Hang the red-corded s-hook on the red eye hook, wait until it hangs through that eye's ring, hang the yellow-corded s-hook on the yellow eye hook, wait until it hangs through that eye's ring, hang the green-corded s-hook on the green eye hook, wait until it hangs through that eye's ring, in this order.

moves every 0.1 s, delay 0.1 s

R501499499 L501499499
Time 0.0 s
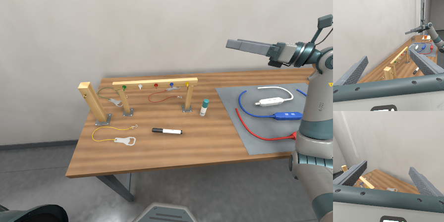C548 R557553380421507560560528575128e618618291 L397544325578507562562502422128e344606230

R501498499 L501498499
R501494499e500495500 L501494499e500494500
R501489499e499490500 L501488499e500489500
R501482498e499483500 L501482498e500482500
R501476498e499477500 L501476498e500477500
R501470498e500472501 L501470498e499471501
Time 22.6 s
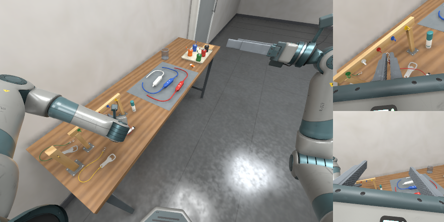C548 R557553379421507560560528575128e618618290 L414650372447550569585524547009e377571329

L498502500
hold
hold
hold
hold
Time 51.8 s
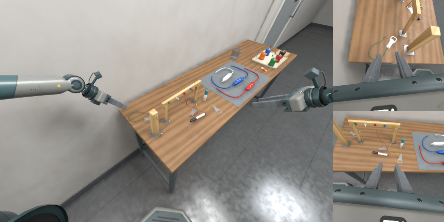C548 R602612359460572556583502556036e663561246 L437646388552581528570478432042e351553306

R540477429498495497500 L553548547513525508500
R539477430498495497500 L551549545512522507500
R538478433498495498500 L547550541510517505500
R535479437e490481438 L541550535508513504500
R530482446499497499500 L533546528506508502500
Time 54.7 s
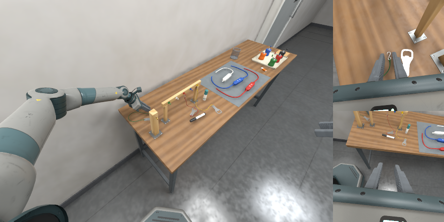C548 R626599316459576550578500563036e658545197 L469684415552582524542500409023e394587335

L502513500
L500510499
L499507499500500500497
hold
hold
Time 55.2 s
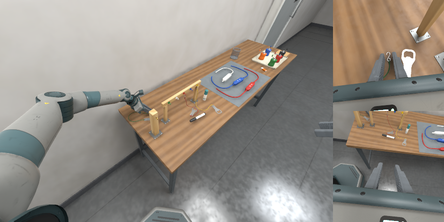C548 R626599316459576550578500563036e658545197 L470689415552582524542500409022e397592335

L499503500500499501496
hold
L499503499500500501496
L499503499500500500500
L499503500500500500495
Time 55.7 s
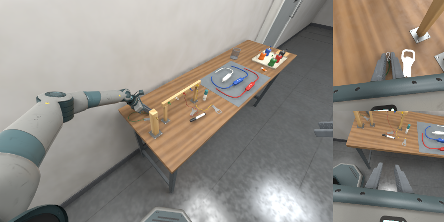C548 R626599317459576550578500563036e658545198 L470689415552582524542500409015e398591335

hold
L499503500500500500495
hold
L499503499500500500495
L499501499
L499498499
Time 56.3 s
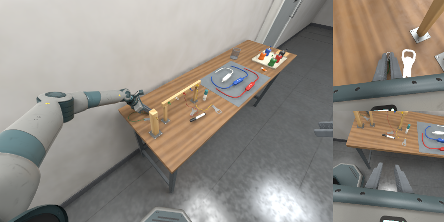C548 R626599317459576550578500563036e658545198 L470689416552582524542500409010e398592335

L499492499
L500486499
L500479499e495482505
L499477498e494480504
L499482498e496485503
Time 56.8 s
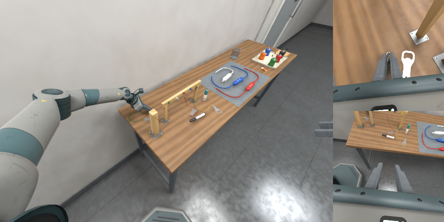C548 R626599316459576550578500563036e658545197 L470686415552582524542500409010e396589335

Le499493501
L499495499
L499498499
hold
hold
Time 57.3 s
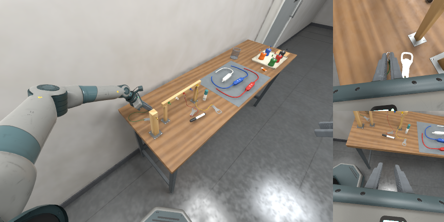C548 R626599316459576550578500563036e658545197 L470682415552582524542500409010e395585336

L499496498
L499493498
L499486498501499500500
L499480497502498500500
L500471496503497500500
L500463495504497501500
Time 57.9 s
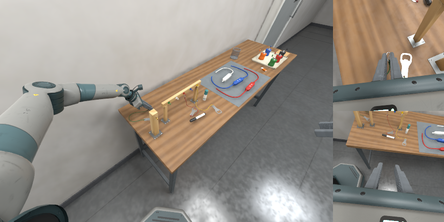C548 R626599316459576550578500563036e658545197 L470678415551582526543501410010e393582336

L501455494505496501500
L500448493506494501500
L500442492507493500500e485441499
L500437491508492499500e483448495
L500433489508492499500e477461489
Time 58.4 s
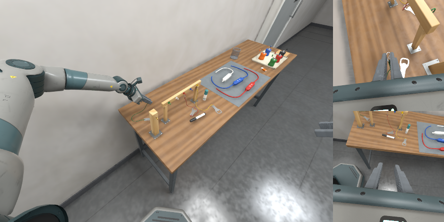C548 R626599316459576550578500563036e658545197 L470659413548580536550509414010e387563337

Re501499504 L501429489510491499500e473472484
L501424490511489499500e470482481
L501420491513488498500e472486481
L501416492514488497500e477484483
L500415492514488497500
